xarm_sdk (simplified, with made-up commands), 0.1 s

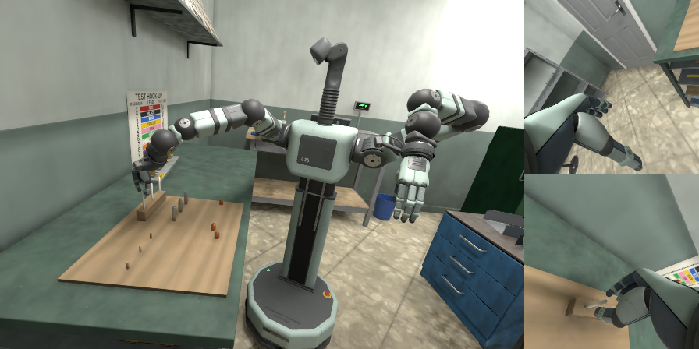R 588 -444 110, 0 1 -100, -11 -99 -1, 13, tips 13 21 105, 12 57 105, 5 37 63, -8 34 56. L 505 267 242, 0 0 -100, -100 0 0, 81, tips 13 10 103, 18 -89 104, 3 -89 105, -11 -90 102. Base. Camera 1077 158 455, -87 -35 -34, -41 91 11
right.set_servo_cartesian([587.8, -444.1, 109.8, -179.4, 0.0, -6.2])
right.set_gripper_position(141)
right.move_thumb(12.7, 20.9, 104.7)
right.move_index(12.5, 57.1, 105.4)
right.move_middle(5.3, 36.7, 62.6)
right.move_ring(-8.4, 33.6, 55.8)
left.set_servo_cartesian([504.7, 266.8, 242.0, 179.9, 0.0, -90.0])
left.set_gripper_position(850)
left.move_thumb(12.6, 10.3, 103.3)
left.move_index(17.7, -89.0, 104.3)
left.move_middle(3.4, -89.5, 105.3)
left.move_ring(-10.6, -90.1, 102.1)
base.move(0.0, 0.0, 0.0)

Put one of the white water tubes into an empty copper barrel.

right.set_servo_cartesian([587.9, -443.3, 106.3, -179.5, 0.0, -6.2])
right.set_gripper_position(146)
right.move_thumb(12.7, 21.2, 104.9)
right.move_index(12.1, 57.0, 105.3)
right.move_middle(5.0, 36.6, 63.1)
right.move_ring(-9.1, 33.6, 55.3)
left.set_servo_cartesian([504.2, 267.2, 242.2, 179.9, 0.0, -90.0])
base.move(0.1, 0.1, 0.0)
